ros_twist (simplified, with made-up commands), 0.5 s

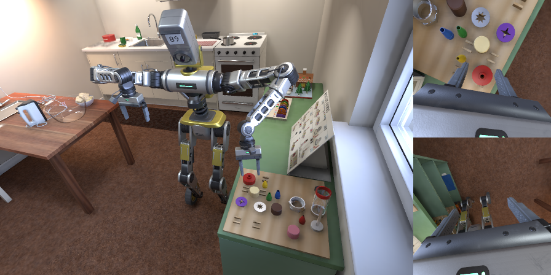R 372 -155 306, 0 0 -100, 0 -100 0, 110. L 388 396 84, 32 17 -93, 23 -97 -10, 60. Base. Camera 1116 524 831, -74 -33 -59, -33 94 -10

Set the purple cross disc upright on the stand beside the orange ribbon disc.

right_twist: {linear: {x: 0.000, y: 0.000, z: 0.000}, angular: {x: 0.00, y: 0.00, z: 0.00}}
right_gripper: {position: 0.110}
left_twist: {linear: {x: 0.197, y: -0.017, z: 0.001}, angular: {x: -0.03, y: -0.44, z: 0.17}}
left_gripper: {position: 0.060}
cmd_vel: {linear: {x: 0.000, y: 0.000}, angular: {z: 0.000}}
